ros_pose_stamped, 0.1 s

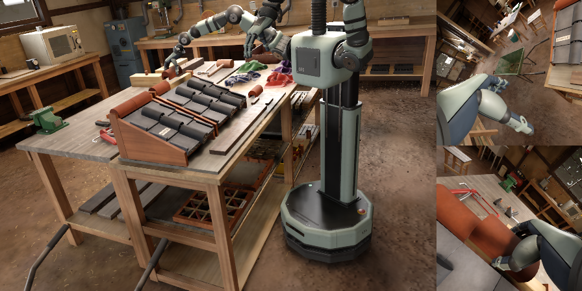R 524 -625 1079, 14 8 -99, 50 -87 0, 49, tips 12 8 105, 17 70 105, 3 70 105, -11 70 102. L 519 118 1260, 0 0 -100, -100 0 0, 81, tips 13 10 103, 18 -89 104, 3 -89 105, -11 -90 102. Base. Camera 1297 1070 1516, -45 -77 -44, -82 56 -14
right_pose: {position: {x: 0.5236, y: -0.6252, z: 1.0794}, orientation: {x: -0.963, y: -0.257, z: -0.076, w: 0.023}}
right_gripper: {position: 0.0491}
right_thumb: {thumb_x: 0.0122, thumb_y: 0.0082, thumb_z: 0.1047}
right_index: {index_x: 0.0168, index_y: 0.0698, index_z: 0.1052}
right_middle: {middle_x: 0.0028, middle_y: 0.0699, middle_z: 0.1053}
right_ring: {ring_x: -0.0111, ring_y: 0.0697, ring_z: 0.1017}
left_pose: {position: {x: 0.5190, y: 0.1182, z: 1.2598}, orientation: {x: 0.707, y: -0.707, z: -0.001, w: 0.000}}
left_gripper: {position: 0.0806}
left_thumb: {thumb_x: 0.0126, thumb_y: 0.0103, thumb_z: 0.1033}
left_index: {index_x: 0.0177, index_y: -0.0890, index_z: 0.1043}
left_middle: {middle_x: 0.0034, middle_y: -0.0895, middle_z: 0.1053}
left_ring: {ring_x: -0.0106, ring_y: -0.0901, ring_z: 0.1021}
base: {forward: 0.0000, left: 0.0000, turn_left: 0.000}

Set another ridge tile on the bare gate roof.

right_pose: {position: {x: 0.5229, y: -0.6317, z: 1.0807}, orientation: {x: -0.959, y: -0.267, z: -0.088, w: 0.027}}
right_gripper: {position: 0.0342}
right_thumb: {thumb_x: 0.0138, thumb_y: 0.0512, thumb_z: 0.0907}
right_index: {index_x: 0.0168, index_y: 0.0443, index_z: 0.0994}
right_middle: {middle_x: 0.0032, middle_y: 0.0554, middle_z: 0.1014}
right_ring: {ring_x: -0.0106, ring_y: 0.0633, ring_z: 0.1010}
left_pose: {position: {x: 0.5188, y: 0.1183, z: 1.2599}, orientation: {x: 0.707, y: -0.707, z: -0.001, w: 0.000}}
base: {forward: -0.0001, left: 0.0000, turn_left: 0.000}
